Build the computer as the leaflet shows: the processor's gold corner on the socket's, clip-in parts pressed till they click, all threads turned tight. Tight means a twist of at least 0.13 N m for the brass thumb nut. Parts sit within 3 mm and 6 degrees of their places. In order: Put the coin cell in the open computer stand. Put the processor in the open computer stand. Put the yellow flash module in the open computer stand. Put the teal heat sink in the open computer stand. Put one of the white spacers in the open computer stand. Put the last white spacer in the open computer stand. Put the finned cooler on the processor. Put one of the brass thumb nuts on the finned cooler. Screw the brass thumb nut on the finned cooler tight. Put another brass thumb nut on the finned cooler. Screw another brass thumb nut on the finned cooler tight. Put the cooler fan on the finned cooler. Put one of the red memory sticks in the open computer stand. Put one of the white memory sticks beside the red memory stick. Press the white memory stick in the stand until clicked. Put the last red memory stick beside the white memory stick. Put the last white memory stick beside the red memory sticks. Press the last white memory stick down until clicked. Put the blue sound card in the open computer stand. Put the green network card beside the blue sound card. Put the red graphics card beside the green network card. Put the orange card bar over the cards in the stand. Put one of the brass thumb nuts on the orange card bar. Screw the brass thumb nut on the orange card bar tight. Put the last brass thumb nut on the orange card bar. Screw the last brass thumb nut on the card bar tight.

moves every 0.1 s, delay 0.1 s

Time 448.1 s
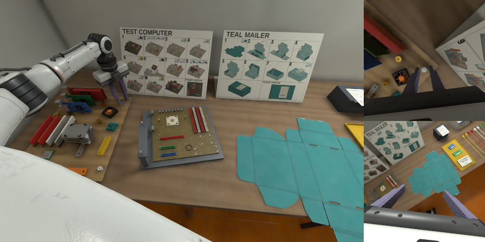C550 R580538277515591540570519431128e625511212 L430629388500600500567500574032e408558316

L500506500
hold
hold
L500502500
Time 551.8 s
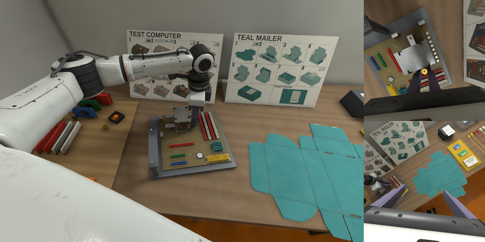C550 R580538277515591540570519431128e625511212 L513622350500600500513500599019e442552326

L500503500499523503500
L499504500497547506500
L499504500495556507500
L499504500494557507500e519493500
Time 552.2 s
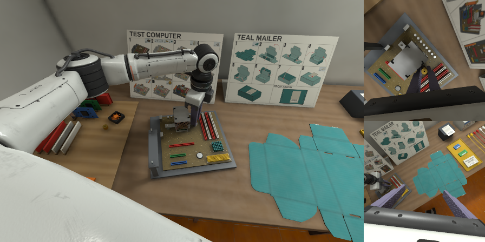C550 R580538277515591540570519431128e625511212 L513622350495600499554504584019e445552326

L499503500494557505500e514494500
L499503500493557502500
L499503499492557501500
L499503499493557501500e506495501
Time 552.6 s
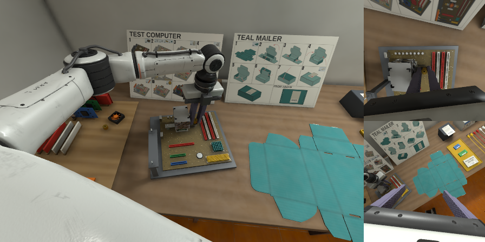C550 R580538277515591540570519431128e625511212 L513623350489599498598511515020e450550326

L499503499493557501500
L499503499493557500500
L499502499493556500500
L499502499493556500500e500496500
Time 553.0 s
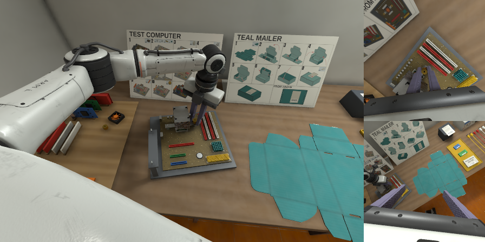C550 R580538277515591540570519431128e625511212 L514623350488599498570507429019e451548326

L499502499494557500500
L499502500494557500500
L499502500493557499500
L499501500493557499500e500496501
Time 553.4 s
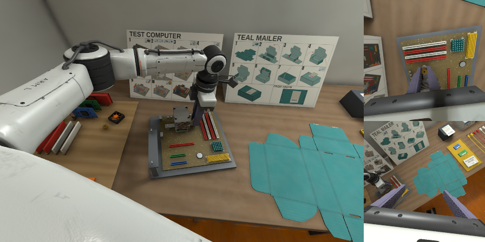C550 R580538277515591540570519431128e625511212 L514623349488599499493498400019e451547326

L499501500493557499500
L499501500492556500500
L499501500492556500500
L499501500493556500500e501498500
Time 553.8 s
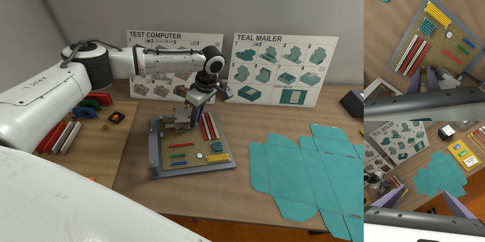C550 R580538277515591540570519431128e625511212 L513623349489599499428491432019e450546326

L499501500493556500500
L499501500493556500500
L499500500493556500500e501498500
L499500500493557500500
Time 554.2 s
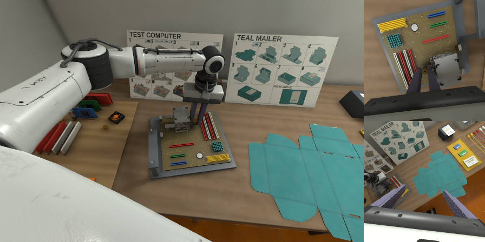C550 R580538277515591540570519431128e625511212 L513623349489599498401489509019e450546326

L499500500494557500500e503496501
L499500500494552499500
L499500500496532500500
L499500500499512500504
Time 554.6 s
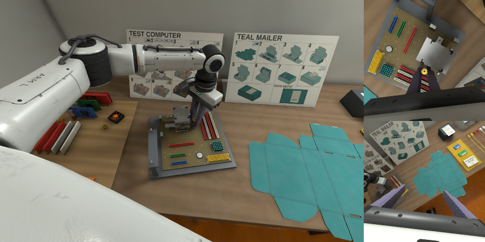C550 R580538277515591540570519431128e625511212 L513623349489599498438495579018e450544326

hold
L499500500500500501500
hold
hold
